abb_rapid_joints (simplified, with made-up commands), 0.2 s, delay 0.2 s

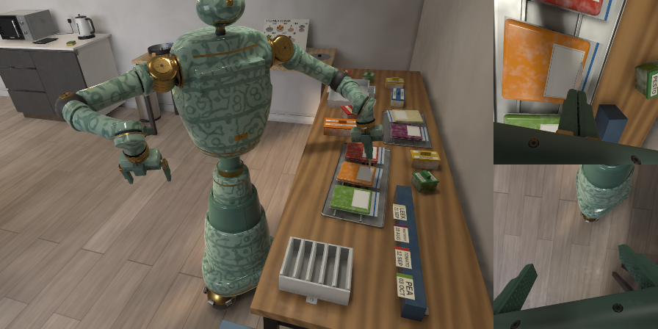R joints 51 83 -53 115 144 -124 100, 294 -397 1094, -31 14 -94, 42 91 0, 110. L joints 26 58 -30 105 83 -109 14, 434 412 979, 18 15 -97, 74 63 23, 0. Torso joints 448. Base. Camera 1216 -491 1702, -75 36 -55, 46 89 -6
T_ROB_R: MoveAbsJ [51.4,82.8,-52.6,114.9,144.0,-124.2,100.2], v10, fine, tool0;
T_ROB_R: g_MoveTo 110.0;
T_ROB_L: MoveAbsJ [25.9,57.6,-29.9,105.0,83.1,-108.7,13.5], v10, fine, tool0;
T_ROB_L: g_MoveTo 0.1;
Set_torso [447.9];
Set_base [0.0,0.0,0.0];

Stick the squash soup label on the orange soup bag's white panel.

T_ROB_R: MoveAbsJ [51.4,82.7,-52.6,114.9,144.0,-124.2,100.3], v10, fine, tool0;
T_ROB_L: MoveAbsJ [25.1,56.8,-30.1,103.9,81.4,-107.0,11.5], v30, fine, tool0;
T_ROB_L: g_MoveTo 0.0;
